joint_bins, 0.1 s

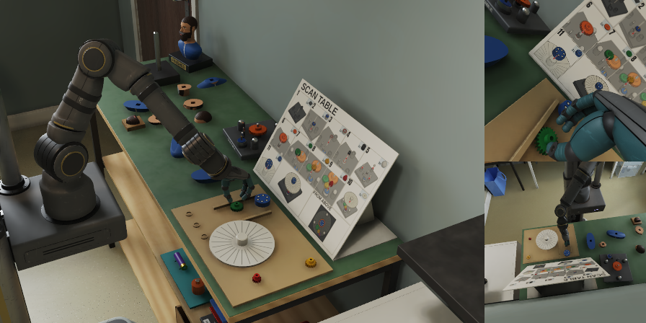R joints -19 26 -57 120 82 39 -95, 456 -169 45, 0 0 -100, 100 1 0, 24, tips 13 21 104, 20 58 105, 6 57 105. Torso joints 516. Base. Camera -102 -1350 1037, 36 75 -56, 90 -44 0

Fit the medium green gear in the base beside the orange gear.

129 129 129 128 130 128 126 66 128 128 128 128 128 128 128 128 128 128 128 128 128
